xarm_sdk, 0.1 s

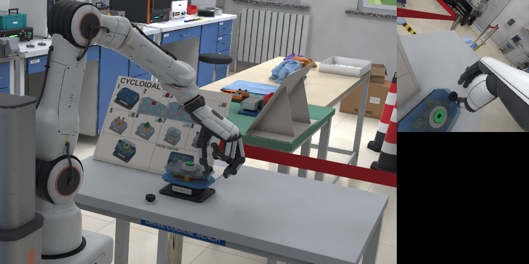R 534 -242 947, -1 0 -100, 25 -97 -1, 39, tips 15 33 177, 33 93 178, 9 93 178, -14 58 94, -30 56 85. Base. Camera -1169 -852 1565, 89 36 -27, 39 -92 7
arm.set_servo_cartesian([534.1, -242.4, 947.4, -179.6, 0.3, 14.4])
arm.set_gripper_position(243)
arm.move_thumb(15.0, 33.0, 177.1)
arm.move_index(33.4, 93.2, 177.8)
arm.move_middle(8.8, 93.2, 177.8)
arm.move_ring(-13.9, 57.5, 94.0)
arm.move_little(-29.9, 55.7, 84.6)
base.move(0.0, 0.0, 0.0)

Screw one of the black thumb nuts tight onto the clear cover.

arm.set_servo_cartesian([535.4, -233.2, 947.0, -179.6, 0.3, 14.3])
arm.set_gripper_position(255)
arm.move_thumb(22.1, 31.7, 178.1)
arm.move_middle(8.7, 92.4, 177.2)
arm.move_ring(-13.9, 57.5, 93.1)
arm.move_little(-30.4, 55.6, 84.1)
base.move(0.1, 0.0, 0.0)
